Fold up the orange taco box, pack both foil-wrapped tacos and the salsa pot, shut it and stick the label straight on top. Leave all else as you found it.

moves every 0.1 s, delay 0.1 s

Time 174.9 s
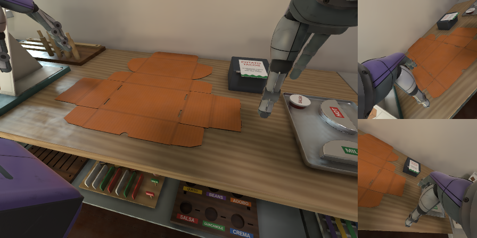C544 R535533302500600500550500587096t515488623i521606624m504606625r487607622e589494245 L428534332500600500451500413096t515512623i521394624m504394625r487393622e380537271 E530544

hold
B499502502
B495506506
B489512512
B484519517
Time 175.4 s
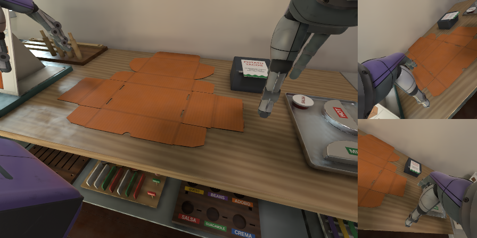C544 R534533302500600500549500587096t515488623i521606624m504606625r487607622e589494245 L428534331500600500451500413096t515512623i521394624m504394625r487393622e381537271 E530544

B479525523
B475529527
B472532531
B470534533
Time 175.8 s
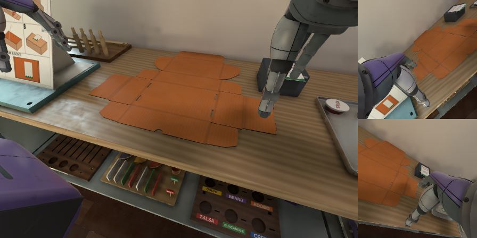C544 R535533302500600500549500587096t515488623i521606624m504606625r487607622e592494244 L428534332500600500451500413096t515512623i521394624m504394625r487393622e383537272 E530544

B468535535
B469535534
B470534533
B472532531
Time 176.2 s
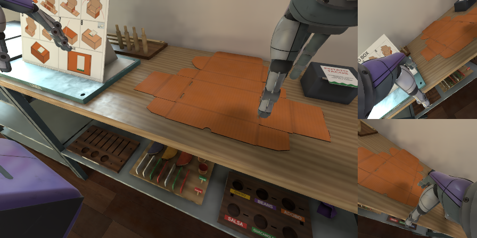C544 R535533302500600500550500587096t515488623i521606624m504606625r487607622e592494245 L428534332500600500451500413096t515512623i521394624m504394625r487393622e384537273 E530544

B474529528
B478525523
B483520519
B489514513
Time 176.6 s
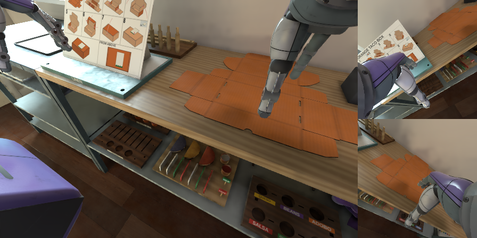C544 R535533302500600500550500587096t515488623i521606624m504606625r487607622e591494245 L428534332500600500451500413096t515512623i521394624m504394625r487393622e383537272 E530544

B494507507
hold
hold
hold
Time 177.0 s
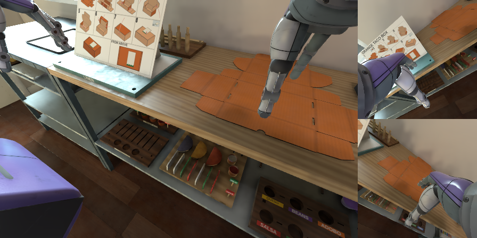C544 R535533302500600500550500587096t515488623i521606624m504606625r487607622e589494245 L428534332500600500451500413096t515512623i521394624m504394625r487393622e380537271 E530544

hold
hold
hold
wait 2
R500501500 L500501500
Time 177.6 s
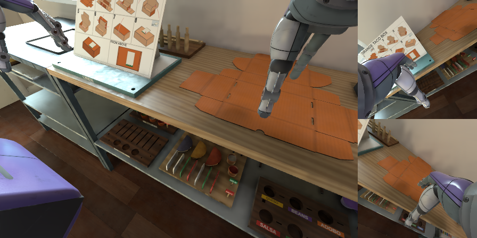C544 R535533302500600500549500587096t515488623i521606624m504606625r487607622e589494245 L428534332500600500451500413096t515512623i521394624m504394625r487393622e380537271 E530544

Re500497500 Le499497496
Re501495500 Le498494494
Re501494500 Le497492493
Re501494500 Le497492492
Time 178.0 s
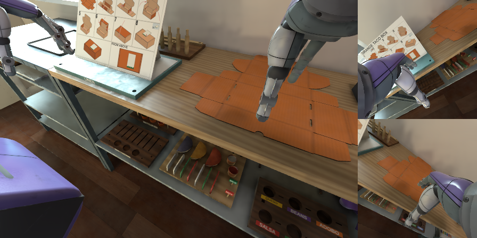C544 R535536303500600500549500587096t515488623i521606624m504606625r487607622e590496246 L429536332500600500451500413096t515512623i521394624m504394625r487393622e380538271 E530544

Re501492500 L500501500e497491491
R500501500e501491500 Le497489490
Re501490500 Le497488489
Re501489500 Le497487489
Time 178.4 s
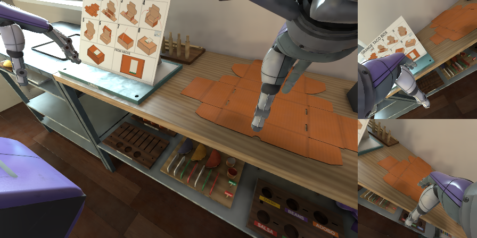C544 R536543304500600500550500587096t515488623i521606624m504606625r487607622e591499247 L429543334500600500451500413096t515512623i521394624m504394625r487393622e380541268 E530544

Re500489500 L500501500e497486489
Re500490500 Le497486489
Re500491501 Le498487491
Re500489501 Le498486491
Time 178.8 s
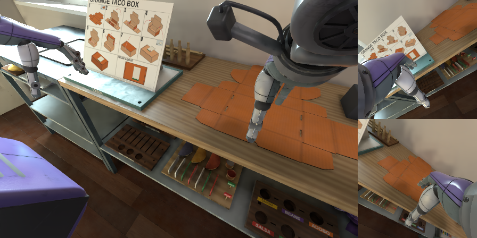C544 R537551305500600500549500587096t515488623i521606624m504606625r487607622e592502249 L430551335500600500450500413096t515512623i521394624m504394625r487393622e380543265 E530544

Re500488501 Le498485490
Re499487500 Le498483490
Re499488500 Le498484491
Re499490500 Le499486492
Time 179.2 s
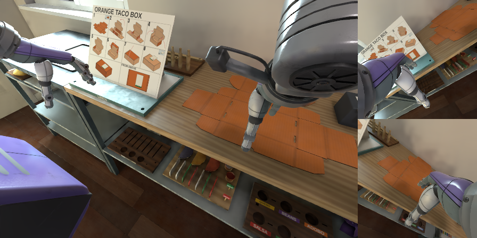C544 R538560307500600500550500587096t515488623i521606624m504606625r487607622e593506251 L431560337500600500451500413096t515512623i521394624m504394625r487393622e380546263 E530544

Re499489500 L500499500e499484493
R500500500e499489500 Le498484493
R500500500e499491500 Le499487494
R500499500e499494500
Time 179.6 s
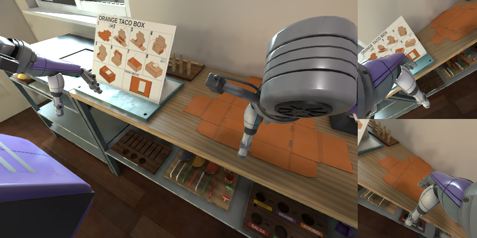C544 R539568309500600500549500587096t515488623i521606624m504606625r487607622e593510253 L432569339500600500451500413096t515512623i521394624m504394625r487393622e380547262 E530544

Re499494499 Le499493497
R500500500e499496500 L500500500e499494498
L500497500
R500499500
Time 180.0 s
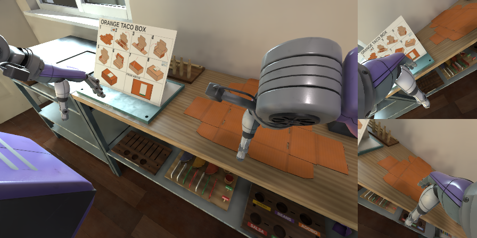C544 R539572310500600500549500587096t515488623i521606624m504606625r487607622e593511253 L433572339500600500451500413096t515512623i521394624m504394625r487393622e380548261 E530544

hold
hold
E499500
E483502
E455506
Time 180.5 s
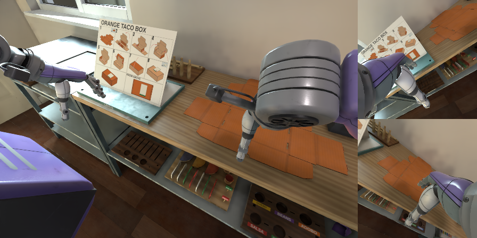C544 R539572310500600500549500587096t515488623i521606624m504606625r487607622e593512254 L433572340500600500451500413096t515512623i521394624m504394625r487393622e380548261 E530544

L500500500 E423511
E402514
E402515
E423511
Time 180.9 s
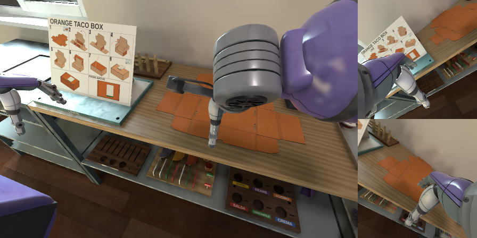C546 R518571318500600500526500597096t515488623i521606624m504606625r487607622e584511277 L407572319500600500474500403096t515512623i521394624m504394625r487393622e376548230 E515546

hold
hold
hold
hold
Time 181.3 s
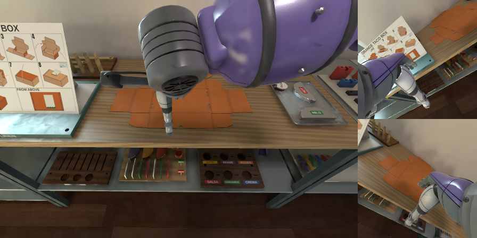C548 R494571320500600500500500600096t515488623i521606624m504606625r487607622e569510297 L387571293500600500500500400096t515512623i521394624m504394625r487393622e380547199 E500548

hold
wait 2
Le500503502
Le502514505
Le503522509
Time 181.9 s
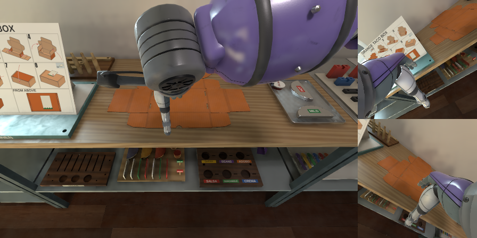C548 R494570319500600500500500600096t515488623i521606624m504606625r487607622e569510298 L387571292500600500501500400096t515512623i521394624m504394625r487393622e380547198 E500548

Le504524511
Le505526513
Le506525514
Le506524515
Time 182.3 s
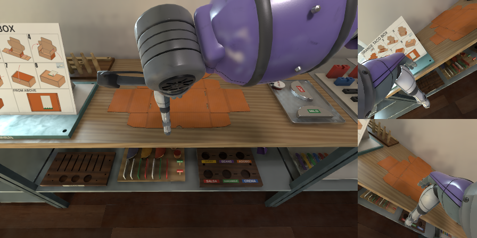C548 R494570320500600500500500600096t515488623i521606624m504606625r487607622e569510298 L387571292500600500501500400096t515512623i521394624m504394625r487393622e382557202 E500548

Le507525517
Le508525519
Le510524520
Le511523522
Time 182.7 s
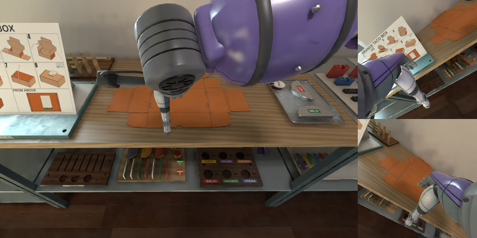C548 R494570319500600500500500600096t515488623i521606624m504606625r487607622e569510298 L387571292500600500501500400096t515512623i521394624m504394625r487393622e385567209 E500548

Le512523524
Le512522526
Le514520527
Le511514521
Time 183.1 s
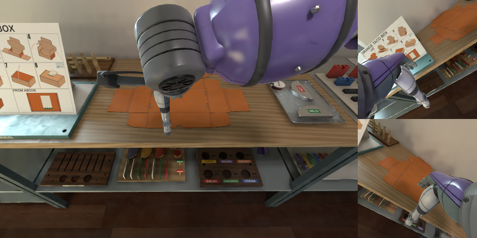C548 R494570319500600500500500600096t515488623i521606624m504606625r487607622e569510298 L387571292500600500500500400096t515512623i521394624m504394625r487393622e390577219 E500548

hold
hold
hold
R515506516 L520505515500501500500e491489492
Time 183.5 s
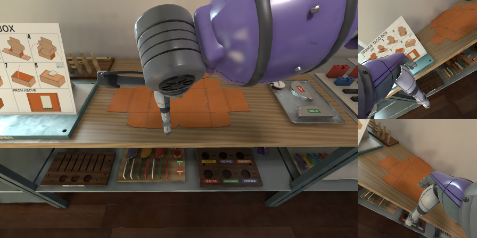C548 R494570319500600500500500600096t515488623i521606624m504606625r487607622e569510298 L387571292500600500500500400096t515512623i521394624m504394625r487393622e393581225 E500548

R530512533499499500500 L541510530499502500500e480474488
R538515541498499500500 L552513536499503500500e477468497
R538514540499499500500 L553513536
R537514540499498500500 L552513536500502499500
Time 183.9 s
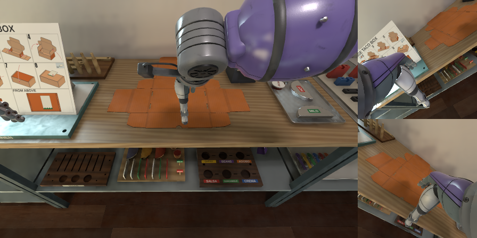C548 R505575332500600498498502600096t515488623i521606624m504606625r487607622e578514295 L402575304499600498498498400096t515512623i521394624m504394625r487393622e386572222 E500548

R537513540e522511490 L552513537500503499500e493480540
R537514540499499500500e517509492 L550513538500503499500e504492548
R536514539499499500500e513509494 L547513540500502499500e517508553
R535514538499499500500e509510496 L542512544500502500500e528517555
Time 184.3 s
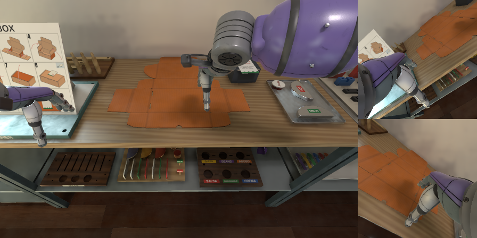C548 R521581349500600496496504600096t515488623i521606624m504606625r487607622e587519292 L424580319500600497494497400096t515512623i521394624m504394625r487393622e383564238 E500548

R536514539499499500500e505510498 L537512550500503500500
R537514540 L529512556
R537514540500499500500 L521512561499502500500
R536514539499498500500 L513512562499502500500
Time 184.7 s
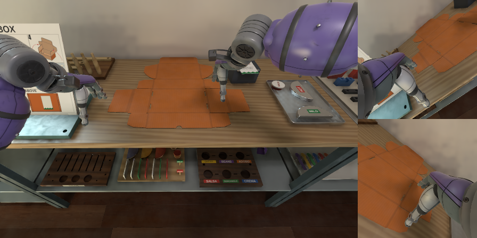C548 R534586364500600494495506600096t515488623i521606624m504606625r487607622e590523291 L436585338499600496492496400096t515512623i521394624m504394625r487393622e396571261 E500548

R536514539 L508511563500502500500e538498541
R534518539500499500500 L507512565500502500500
R530522536500499500500 L507512563500502500500
R519528528 L505513559500501500500
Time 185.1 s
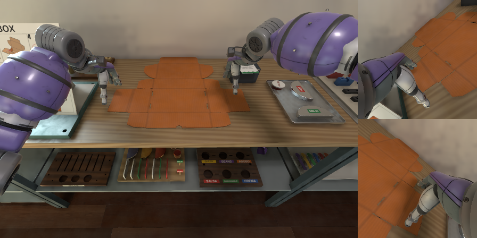C548 R551594382500600492492508599096t515488623i521606624m504606625r487607622e585530294 L441591367499600493488493401096t515512623i521394624m504394625r487393622e412569279 E500548

R508533518 L505517552500501500500
R502527510 L504525541
R501513504 L502534527
L500530513
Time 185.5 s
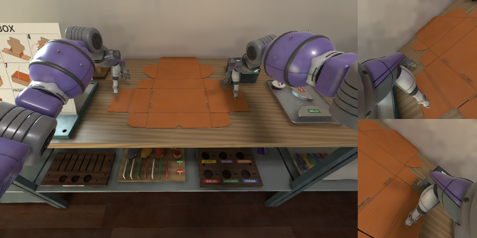C548 R555605389500600492492508599096t515488623i521606624m504606625r487607622e575540297 L442599386500600491487491401096t515512623i521394624m504394625r487393622e428559293 E500548

L500516505
R499500500
hold
hold
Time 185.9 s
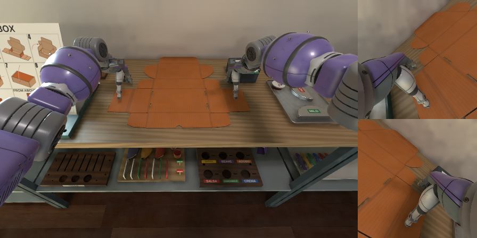C548 R554605389500600493492507599096t515488623i521606624m504606625r487607622e575540298 L442605388499600492487492401096t515512623i521394624m504394625r487393622e433558295 E500548

hold
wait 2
Re500507500
Re500513499
Re500515498
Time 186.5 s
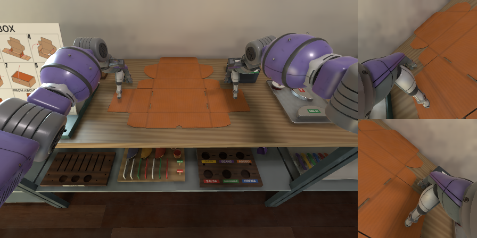C548 R554605389500600493492507599096t515488623i521606624m504606625r487607622e575541298 L442605388499600492487492401096t515512623i521394624m504394625r487393622e433558294 E500548

Re499513499
Re498513498
Re496512499
Re496512499
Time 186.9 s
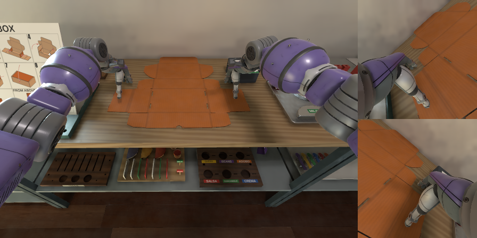C548 R554605389500600493492507599096t515488623i521606624m504606625r487607622e574547297 L442605388499600492487492401096t515512623i521394624m504394625r487393622e432558294 E500548

R500500500e496511500 L500500500
Re497508500
hold
hold
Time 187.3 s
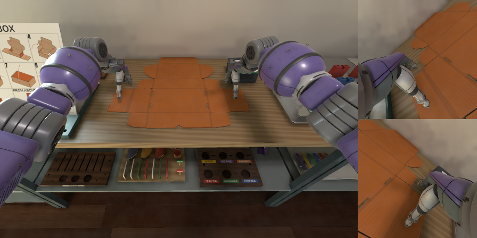C548 R554605389500600493492507599096t515488623i521606624m504606625r487607622e573551296 L442605388499600492487492401096t515512623i521394624m504394625r487393622e432558294 E500548

hold
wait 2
Le507504500
hold
Le508505500
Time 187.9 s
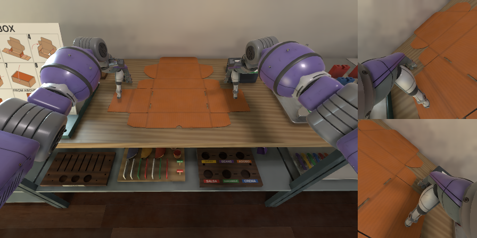C548 R554605389500600493492507599096t515488623i521606624m504606625r487607622e573551296 L442605388499600493487493401096t515512623i521394624m504394625r487393622e434558294 E500548

hold
hold
hold
hold
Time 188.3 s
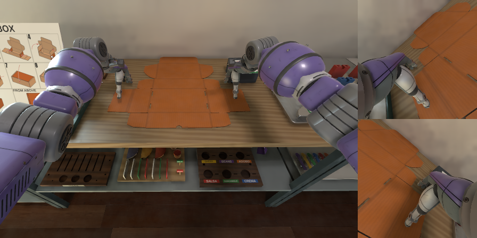C548 R554605389500600493492507599096t515488623i521606624m504606625r487607622e573551296 L442605388499600492487492401096t515512623i521394624m504394625r487393622e435560294 E500548

R500507500 L500507500
R500514500 L500514500
R500517496 L500517496
R500512491 L500513490
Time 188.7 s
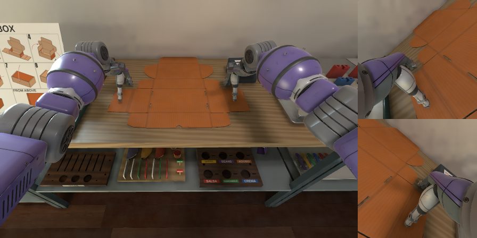C548 R554609389500600493492507599096t515488623i521606624m504606625r487607622e572552296 L442609388499600492487492401096t515512623i521394624m504394625r487393622e436560294 E500548

R501507480 L499508478
R500503469 L500502469
R501502461499500500500 L500502461
R500502458 L500502458
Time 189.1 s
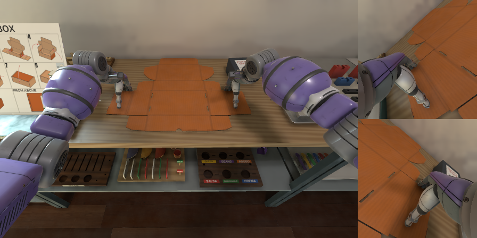C548 R554611380501600494492506600096t515488623i521607624m504608625r487607622e581557290 L442611379499600494487493401096t515512623i521393624m504392625r487393622e431571287 E500548

R500502458m500498501 L499502458m500502501
R500502459m500497501e529501476 L499502459m500503501
R500502458 L500502458
R500502459i500499501 L500502459498501500500i500501501
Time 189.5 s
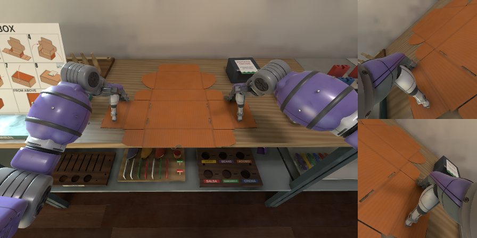C548 R554611363501600494492506600096t515488623i521606624m504608625r487607622e596560279 L442611362499600494487494401096t515512623i521393624m504392625r487393622e422583274 E500548

R500502460 L500502459
R500502463m500496500 L500502462m500504500
R500502468 L500502468
R500502475 L500502475
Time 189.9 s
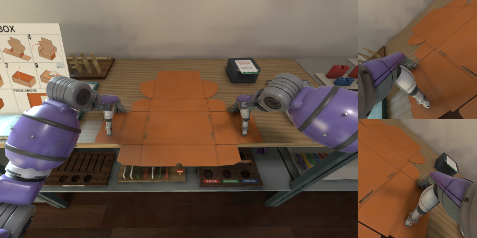C548 R554611347500600494492506600096t515488623i521605625m504606625r487607622e605560270 L443611346499600494486494401096t515512623i521395625m504394625r487393622e416589261 E500548

R501502486 L500502486
R501500496 L500499495
R501487508498501502500 L501483502
R501473517497502505500m500499501 L503467502499503500500
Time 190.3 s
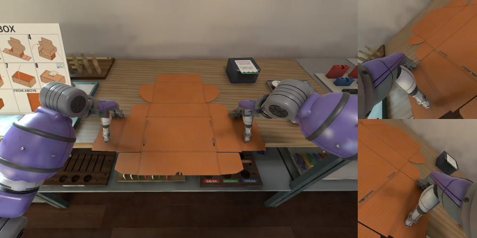C548 R555611342500600493492507599096t515488623i521604625m504605625r487607622e608559266 L443611341499600493486493401096t515512623i521396625m504395625r487393622e414590256 E500548

R504468523494504514500i500502499m500501500 L511466485500510500500m500499500
R506473525491507523500m500502500e497490511 L519478464499517500500i500498499m500498500
R507478524490508527500 L524488451499521501500
R507481524490509528500i500503499 L526491447499523500500
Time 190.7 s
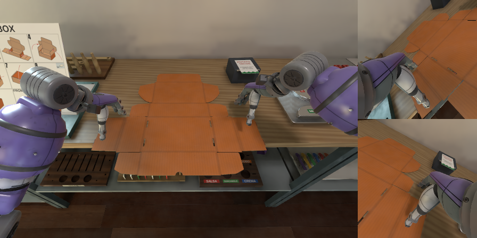C548 R556599351476596484497516599096t515488623i521602625m504605625r487607622e607555270 L448599332498600493470493405096t515512623i521397625m504395625r487393622e412587258 E500548

R507486523490510529500 L527494447499524500500
R506488523490510529500 L529498447499524500500
R505492521491511529500 L532505450499523500500
R503495521492512528500 L535512454499523500500
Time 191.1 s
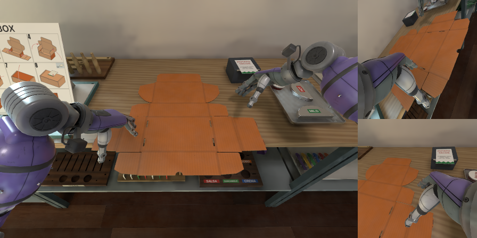C548 R557592360437574477500530595096t515488623i521604625m504606625r487607622e603556274 L460597310494600494441492420096t515512623i521398625m504394625r487393622e408589250 E500548

R502501520492514528500 L538519459499522500500
R499505519493515527500 L537523465499520499500
R497510518494516526500 L524516479499512499500
R496511517495517526500 L509506492
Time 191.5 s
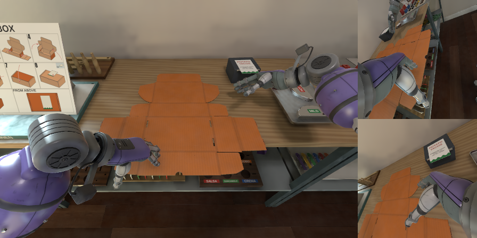C548 R556591369410541486505542591096t515488623i521604625m504606625r487607622e596561278 L475605294493600496420492441096t515512623i521398625m504394625r487393622e409593243 E500548

R495514517495518526500
R494514516495517525500
R496508510497511515500
hold
